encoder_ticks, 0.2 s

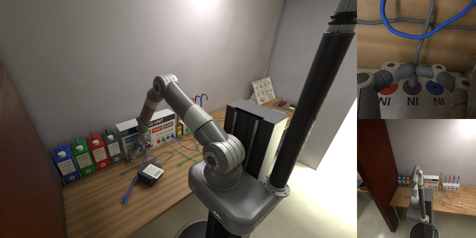R joints 87 58 3 86 -5 34 -102, 136 -640 47, 8 -10 -99, 99 8 7, 0, tips 0 -15 159, 30 106 172, 0 8 161, -30 94 176. Torso joints 862. Base. Camera 448 278 841, -50 -72 -48, -82 58 -1
3039,2713,2081,3022,1988,2439,888,0,0,-15,159,30,106,172,0,8,161,-30,94,176,862,0,0,2048

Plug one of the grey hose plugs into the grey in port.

3040,2707,2085,3025,1985,2422,881,0,0,4,146,30,109,170,0,-20,140,-30,95,176,862,0,0,2048
